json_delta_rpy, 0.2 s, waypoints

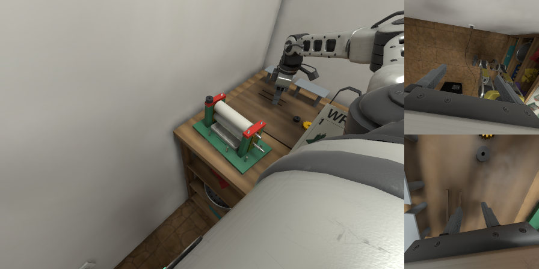R 343 -642 876, -1 0 -100, -42 91 0, 44. L 266 307 1147, 0 0 -100, 0 -100 0, 110. Base. Head -40 51. Camera 103 -49 1339, 48 -40 -78, -64 -77 0

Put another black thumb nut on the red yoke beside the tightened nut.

{"right": {"position": {"x": -2.7, "y": -0.1, "z": 1.8}, "rotation": {"roll": 0.0, "pitch": -0.3, "yaw": 0.0}}, "left": {"position": {"x": -3.6, "y": 0.2, "z": 1.2}, "rotation": {"roll": 0.0, "pitch": -0.3, "yaw": 0.0}}, "base": {"forward": -39.3, "left": 0.0, "turn_left": -0.1}}
